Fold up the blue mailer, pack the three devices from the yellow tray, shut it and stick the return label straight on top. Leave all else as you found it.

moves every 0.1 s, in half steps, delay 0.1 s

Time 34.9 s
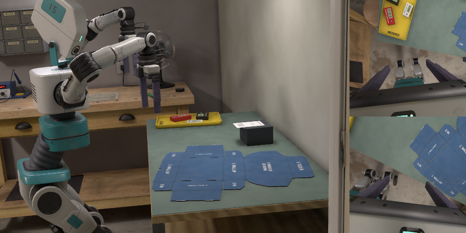C513 R470591682500600500539500408128e422539626 L446566769500600500540500408128e392515819

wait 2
R497502507504502502500
R494506516509506503500
R491508526516510506500e497512492
R489508537523512508500e496516491
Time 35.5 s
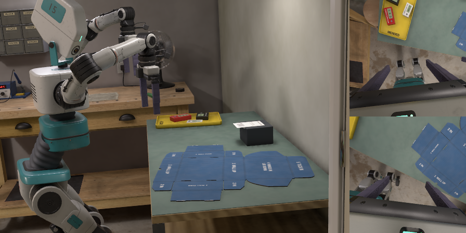C513 R470592684499600505536505407128e423541626 L446566769500600500540500408128e392515819

R485506549531516513500e499524488
R482504559536520517500e500530486
R479496568539524522500e501536484
R477486579545528527500e503540486
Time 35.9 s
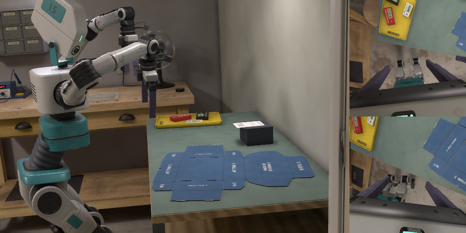C513 R466593696491595530522531407128e422545623 L446566769500600500539500408128e392515819

R478474588550532534500e503544486
R480458591553534541500e505550487
R484440593556536549500e509558489
R490422592560536558500e512562492
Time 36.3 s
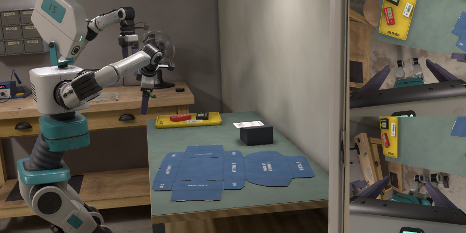C513 R462585716480571567486566426128e423555620 L446566769500600500540500408128e392515819

R499404586559534568500
R511390575559530578500e524566503
R526382562557526589500e525570507
R543380548557520599500e529568514
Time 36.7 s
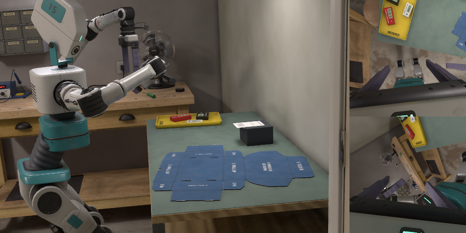C513 R463563734475520595433567469128e426568620 L446566769500600500540500408128e392515819

R561386536553512609500e535564522
R578402531548504618500e537564528
R589424531543494626500e543558538
R597452538538484629500e545552544
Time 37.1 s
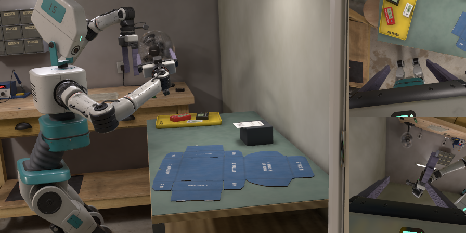C513 R477540741490465593401497489128e434583624 L446566769500600500540500408128e392515819

R596484555531474632500e549550554
R585518577523466635500e551542560
R565548601513462632500e552530564
R541570620502462623500e551518567
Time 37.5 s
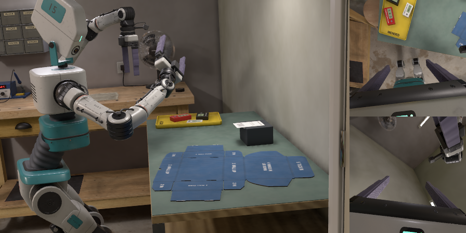C513 R497539755519449584454420461128e445593636 L446566769500600500540500408128e392515819

R521586629486470602500e549500564
R510592617468482570500
R506588593457492540500e538462544
R503586571453496523500e533452540
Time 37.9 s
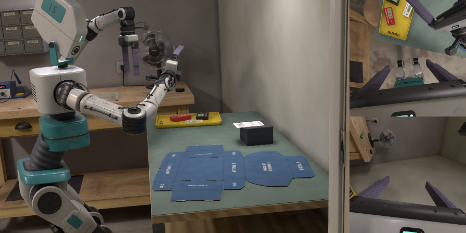C513 R502557782529477593523407470128e456593650 L446566769500600500540500408128e392515819

R494586555450494515500e527444532
R486586539446492513500e523438530
R482588520444492517500e518438526
R487588495445496526500e513440523
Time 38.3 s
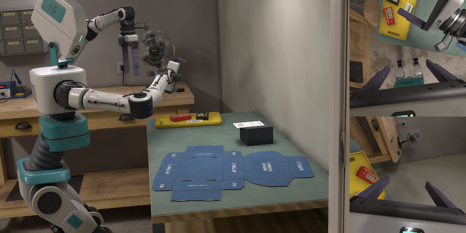C513 R500577793524518595536407509128e463581657 L446566769500600500540500408128e392515819

R490580471448502534500e507446517 Le499498503
R491566452451508539500e504454512
R490554444455512541500e501462509
R486542441458514538500e501462512
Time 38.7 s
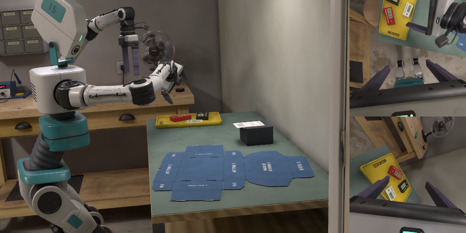C513 R498593786515557580560430539128e465570661 L446566769500600500540500408128e392515819

R483532436462514536500e500466510
R480524436464516532500e498474504
R477516438466514528500e498472508
R476508441469512526500e497472507
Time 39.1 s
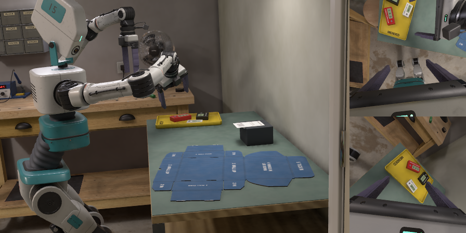C513 R493600772504580560580461546128e465563663 L446566769500600500540500408128e392515819

R477502443473512524500e497474507
R478500447475510520500
R480496453477508516500
R482494459480508514500
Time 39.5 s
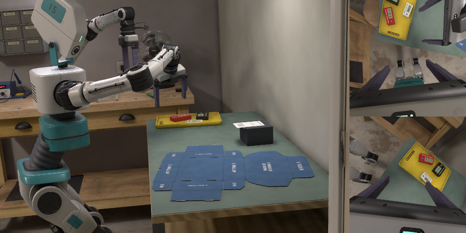C513 R488600760494590543589485544128e464557663 L446566769500600500540500408128e392515819

R484494467484506511500
R487494475487506509500
R491494480490504507500
R494496487493502505500
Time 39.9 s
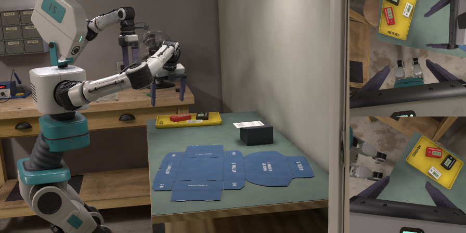C513 R484599753488594533592498540128e464555664 L446566769500600500540500408128e392515819

R497498495
hold
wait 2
B500500497
B500500491
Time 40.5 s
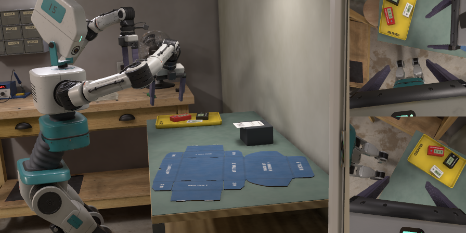C513 R484598752487594531592500540128e464554664 L446566769500600500540500408128e392515819

B499500483
B499500476
R501500497 B499500469
B498500462
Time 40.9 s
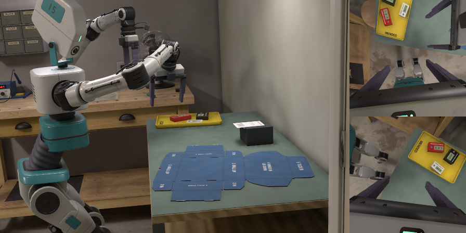C513 R484598746488594532594500535128e460554659 L447566765500600500535500406128e396515817

L501500497 B498500456
B498500450
R499500498 B498500445
B497500440
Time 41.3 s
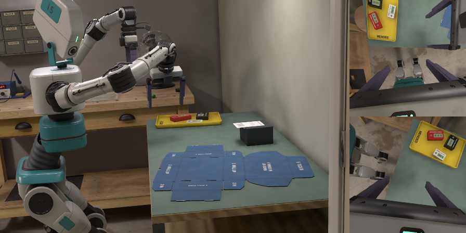C513 R483598728493594533597500522128e447554646 L449566752500600500522500402128e405515811

B497500435
B497500431
B497501427
B497501424
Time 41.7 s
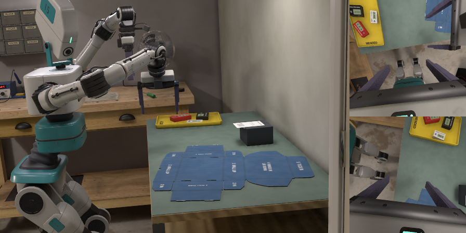C513 R477598703499594534600500502128e425554629 L448566733500600500502500400128e417515800

B497500422
B497500420
B497500419
L500500500 B497500419
